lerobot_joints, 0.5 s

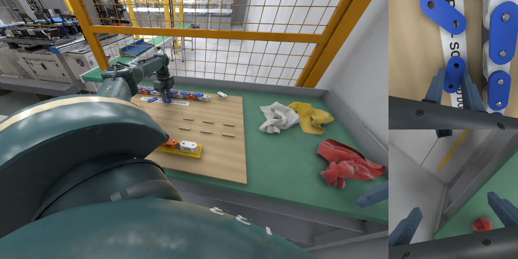R joints 98 40 -84 114 -79 98 -105, 394 -134 178, 0 0 -100, 0 100 0, 110. L joints 71 70 -73 37 87 -85 -106, 406 697 31, 0 0 -100, 95 31 0, 27. Torso joints 368. Base. Head 50 44. Camera 82 63 459, 46 55 -70, 77 -64 0
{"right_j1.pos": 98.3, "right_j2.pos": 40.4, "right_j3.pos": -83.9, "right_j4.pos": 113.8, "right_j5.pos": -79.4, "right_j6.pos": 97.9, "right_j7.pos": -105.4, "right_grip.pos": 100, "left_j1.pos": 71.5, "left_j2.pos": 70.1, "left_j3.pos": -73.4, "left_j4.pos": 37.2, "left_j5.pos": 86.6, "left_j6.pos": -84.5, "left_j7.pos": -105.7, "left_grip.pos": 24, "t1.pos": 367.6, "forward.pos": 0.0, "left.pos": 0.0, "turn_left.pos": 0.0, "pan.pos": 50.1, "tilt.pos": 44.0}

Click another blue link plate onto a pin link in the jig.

{"right_j1.pos": 98.3, "right_j2.pos": 40.4, "right_j3.pos": -83.9, "right_j4.pos": 113.9, "right_j5.pos": -79.4, "right_j6.pos": 97.9, "right_j7.pos": -105.4, "right_grip.pos": 100, "left_j1.pos": 72.4, "left_j2.pos": 84.7, "left_j3.pos": -70.8, "left_j4.pos": 69.7, "left_j5.pos": 87.6, "left_j6.pos": -91.2, "left_j7.pos": -82.9, "left_grip.pos": 0, "t1.pos": 367.6, "forward.pos": -0.1, "left.pos": 0.1, "turn_left.pos": 0.0, "pan.pos": 50.0, "tilt.pos": 44.0}
